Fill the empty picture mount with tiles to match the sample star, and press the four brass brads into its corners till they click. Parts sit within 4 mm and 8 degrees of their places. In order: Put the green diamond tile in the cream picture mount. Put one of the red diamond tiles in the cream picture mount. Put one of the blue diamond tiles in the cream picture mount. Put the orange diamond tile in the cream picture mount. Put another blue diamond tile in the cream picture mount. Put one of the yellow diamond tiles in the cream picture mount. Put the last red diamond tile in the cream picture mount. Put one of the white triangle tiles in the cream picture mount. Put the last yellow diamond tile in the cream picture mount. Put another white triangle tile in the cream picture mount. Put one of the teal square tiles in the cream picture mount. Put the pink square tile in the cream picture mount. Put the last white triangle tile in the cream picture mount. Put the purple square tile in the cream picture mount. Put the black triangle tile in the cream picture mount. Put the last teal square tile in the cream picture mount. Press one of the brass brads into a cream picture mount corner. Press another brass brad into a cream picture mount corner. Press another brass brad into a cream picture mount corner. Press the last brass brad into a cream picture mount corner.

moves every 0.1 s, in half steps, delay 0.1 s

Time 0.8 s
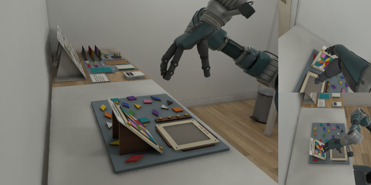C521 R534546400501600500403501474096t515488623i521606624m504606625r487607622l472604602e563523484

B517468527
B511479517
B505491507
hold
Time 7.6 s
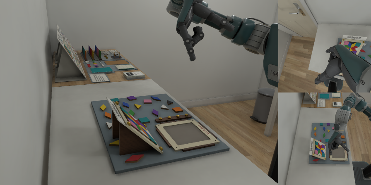C521 R546522390565558451426563476072t515488623i515606624m506544575r490540566l479539560e545501500

R507464484473540412500e497534533
R489460488476542405500e498536537
R470456493479544400500e500536537
R449458500480548396500e503536538
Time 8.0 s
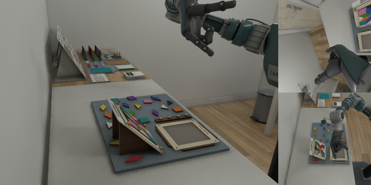C521 R548514386568508427464590476072t515488623i515606624m506544575r490540566l479539560e545507507

R428464508483550391500e505536540
R409478517484550387500e508534541
R395494526485548382500e509536541
R383516537487548380500e509540539
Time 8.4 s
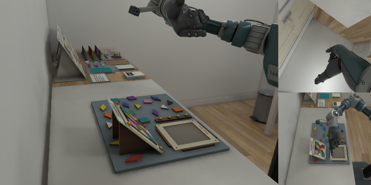C521 R529503387511454412537584461072t515488623i515606624m506544575r490540566l479539560e546514515

R376538549487548380500e511540539
R379560561487548380500e516534542
R387584569487548380500e517530539
R403602576487548380500
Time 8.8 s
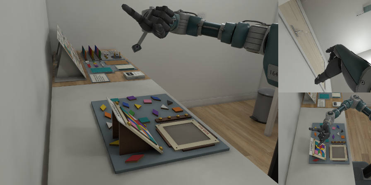C521 R503510396448463423570534437072t515488623i515606624m506544575r490540566l479539560e548521524

R420618580485546382500
R439628584484546387500
R458632586487546392500
R478626589489548400500
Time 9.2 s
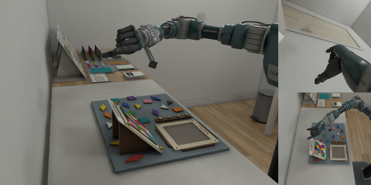C521 R480540418417531453535464414072t515488623i515606624m506544575r490540566l479539560e553528532

R493616594493550409500e527518535
R510610594497550415500
R525598589498548422500
R535586582500544430500
